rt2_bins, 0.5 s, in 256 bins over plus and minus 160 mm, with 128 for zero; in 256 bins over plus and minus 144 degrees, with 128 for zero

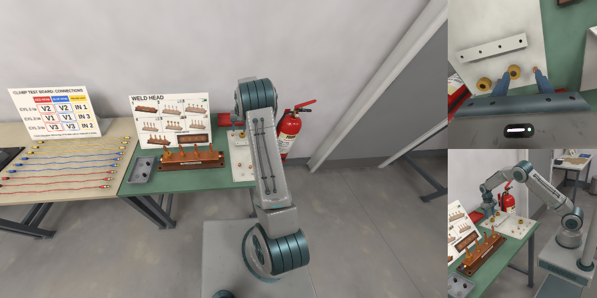R 667 27 71, 0 0 -100, 12 99 0, 52. Base. Head -2 50. Camera 1 146 678, 65 -3 -76, -4 -100 0

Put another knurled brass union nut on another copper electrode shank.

0 136 110 113 128 128 134 134 128 128 128 128 128
